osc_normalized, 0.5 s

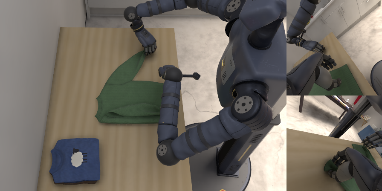R 424 -353 15, 0 0 -100, -84 54 0, 19, tips 15 29 125, 21 71 126, 4 56 125, -13 56 122, -28 58 109. L 308 -112 78, 0 -1 -100, -12 99 -1, 42, tips 15 -18 124, 21 -75 125, 4 -75 125, -13 -76 122, -28 -78 109. Base. Camera 407 780 1327, 1 -54 -84, -100 -9 4

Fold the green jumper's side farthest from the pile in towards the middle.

[0.000, 0.002, 0.002, 0.000, 0.000, 0.000, 1.00, -0.001, 0.055, -0.003, 0.000, -0.049, -0.001, 0.000, -0.046, 0.002, -0.001, -0.041, 0.001, -0.002, -0.045, 0.001, 0.000, 0.000, 0.000, 0.000, 0.000, 0.000, 0.12, 0.000, 0.000, 0.000, 0.000, 0.000, 0.000, 0.000, 0.000, 0.000, 0.000, 0.000, 0.000, 0.000, 0.000, 0.000, 0.000, 0.000, 0.000]
